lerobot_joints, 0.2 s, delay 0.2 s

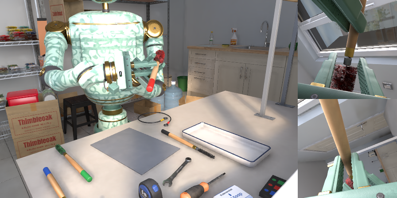R joints 63 5 -42 63 135 -59 44, 605 103 340, 9 99 6, -20 7 -98, 15. L joints 28 1 -41 99 55 80 -68, 550 132 351, 72 45 53, 11 69 -72, 36. Torso joints 304. Base. Camera 1294 -78 462, -93 22 -31, 24 97 -2
{"right_j1.pos": 63.3, "right_j2.pos": 5.1, "right_j3.pos": -41.9, "right_j4.pos": 62.6, "right_j5.pos": 135.3, "right_j6.pos": -59.5, "right_j7.pos": 43.8, "right_grip.pos": 13, "left_j1.pos": 28.0, "left_j2.pos": 1.3, "left_j3.pos": -41.0, "left_j4.pos": 99.2, "left_j5.pos": 55.4, "left_j6.pos": 79.7, "left_j7.pos": -67.8, "left_grip.pos": 33, "t1.pos": 304.0, "forward.pos": 0.0, "left.pos": 0.0, "turn_left.pos": 0.0}

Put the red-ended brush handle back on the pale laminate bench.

{"right_j1.pos": 63.3, "right_j2.pos": 5.1, "right_j3.pos": -41.8, "right_j4.pos": 62.5, "right_j5.pos": 135.5, "right_j6.pos": -59.6, "right_j7.pos": 43.7, "right_grip.pos": 0, "left_j1.pos": 33.8, "left_j2.pos": 21.0, "left_j3.pos": -49.4, "left_j4.pos": 94.6, "left_j5.pos": 43.8, "left_j6.pos": 73.1, "left_j7.pos": -54.6, "left_grip.pos": 31, "t1.pos": 304.3, "forward.pos": 0.0, "left.pos": 0.0, "turn_left.pos": 0.0}
